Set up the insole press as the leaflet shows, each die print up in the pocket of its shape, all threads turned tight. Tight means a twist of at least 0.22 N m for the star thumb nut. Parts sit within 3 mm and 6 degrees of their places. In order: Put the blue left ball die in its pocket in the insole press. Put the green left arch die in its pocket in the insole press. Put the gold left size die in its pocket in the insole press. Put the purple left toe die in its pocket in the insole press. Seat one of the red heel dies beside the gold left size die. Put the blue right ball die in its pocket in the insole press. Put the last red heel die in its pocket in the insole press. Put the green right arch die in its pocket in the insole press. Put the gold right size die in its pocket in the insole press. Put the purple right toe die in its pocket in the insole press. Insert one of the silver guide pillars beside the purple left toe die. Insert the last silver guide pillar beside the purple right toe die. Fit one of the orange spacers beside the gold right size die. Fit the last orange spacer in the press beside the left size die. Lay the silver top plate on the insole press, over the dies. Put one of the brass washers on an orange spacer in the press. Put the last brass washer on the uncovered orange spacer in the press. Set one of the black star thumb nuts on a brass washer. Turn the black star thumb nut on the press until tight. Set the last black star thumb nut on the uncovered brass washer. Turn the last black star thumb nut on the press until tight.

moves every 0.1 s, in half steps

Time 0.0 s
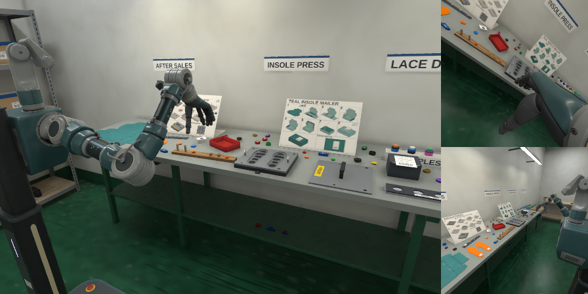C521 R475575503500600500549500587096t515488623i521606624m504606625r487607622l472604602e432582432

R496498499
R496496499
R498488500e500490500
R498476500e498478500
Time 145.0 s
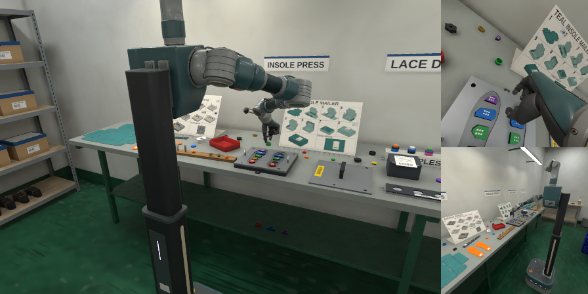C521 R559625602499600499560501580020t515523624i515572625m506543574r490540566l479539559e571547509

B540521500
B543523500
B546524500
B548525500
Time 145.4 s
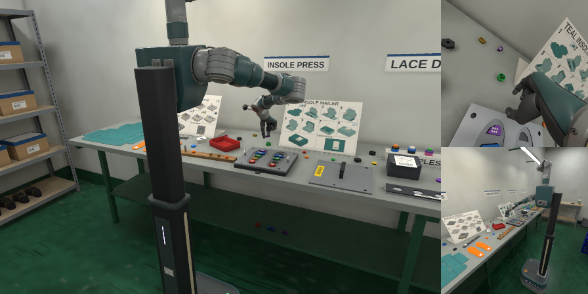C521 R559626620499600499560501580020t515523624i515572625m506543574r490540566l479539559e571547529

B550526500
B550527500
B549526500
B547525500
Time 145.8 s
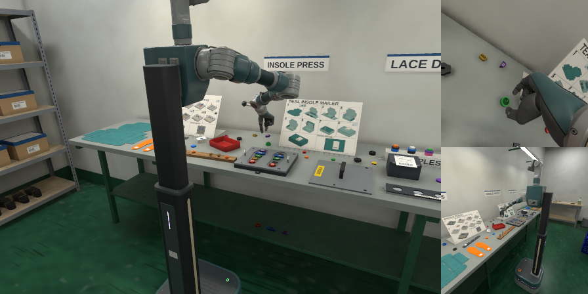C521 R560626647499600499560501580020t515523624i515572625m506543574r490540566l479539559e572547552

B544523500
B539520500
B534517500
B528515500
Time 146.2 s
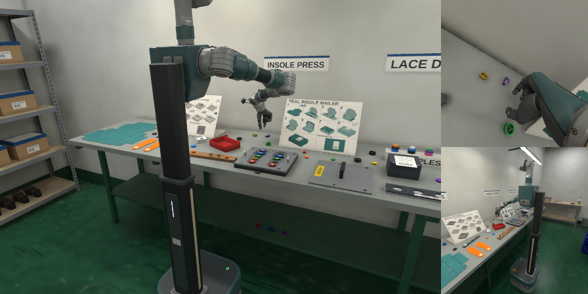C521 R561626666499600499559501580020t515523624i515572625m506543574r490540566l479539559e573547571

B522512500
B515508500
B507504500
hold
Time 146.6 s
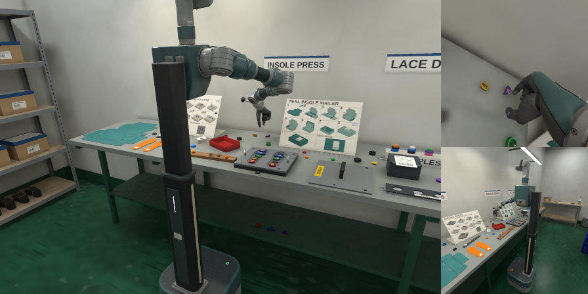C521 R561626674499600499559501580020t515523624i515572625m506543574r490540566l479539559e573547579

hold
hold
hold
hold
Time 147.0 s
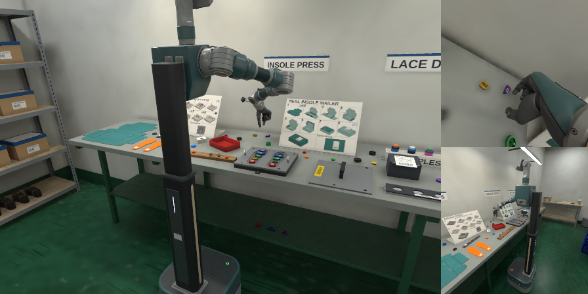C521 R561625673499600499560501580020t515523624i515572625m506543574r490540566l479539559e573547579

hold
hold
hold
R496500501
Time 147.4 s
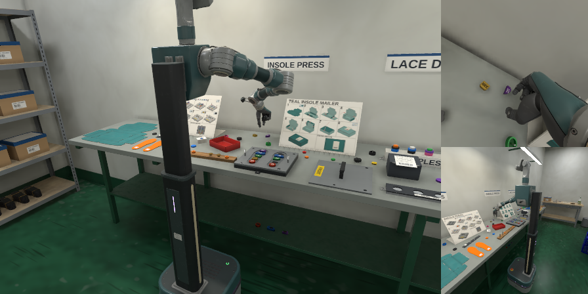C521 R560625673499600499560501580020t515523624i515572625m506543574r490540566l479539559e573547579

R489508514500504500500
R479518530500508500500
R466522552500514500500
R459524567500516498500
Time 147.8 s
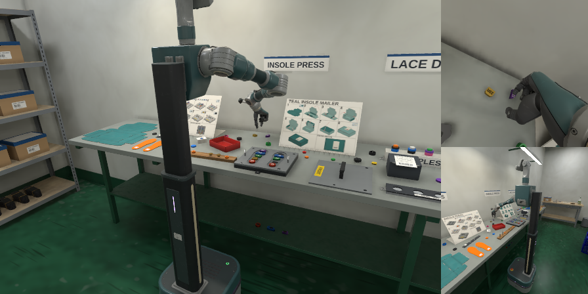C521 R556629681499600499565502576020t515523624i515572625m506543574r490540566l479539559e567550586

R459524565502516498500
R467524550502514498500
R481526529
R492526510500504500500e471510522
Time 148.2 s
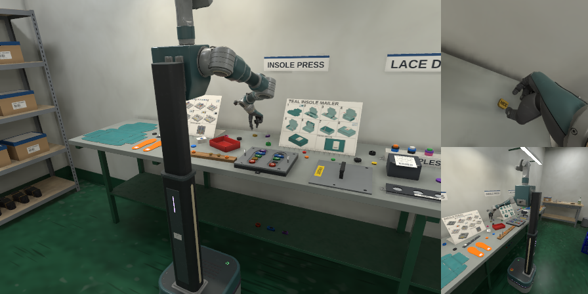C521 R550635691499600499571501570020t515523624i515572625m506543574r490540566l479539559e555555597

R496518501
hold
hold
hold
R500514498500502498500
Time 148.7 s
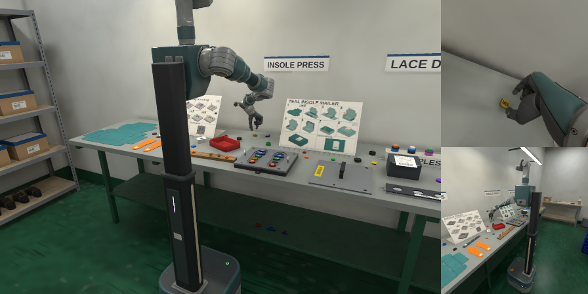C521 R550637691499600499571501570020t515523624i515572625m506543574r490540566l479539559e553556598

R501528496
R499536496
R498530498
R498528498
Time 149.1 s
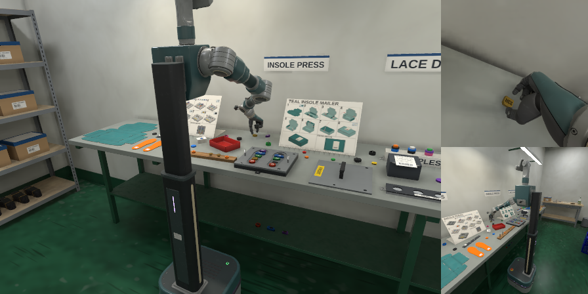C521 R551644691499600499572501569020t515523624i515572625m506543574r490540566l479539559e550559599

R498524498t500501500i500498500
R498514500t500507500i500493500
Rt500510500i500489500
Rt500505500i500494500
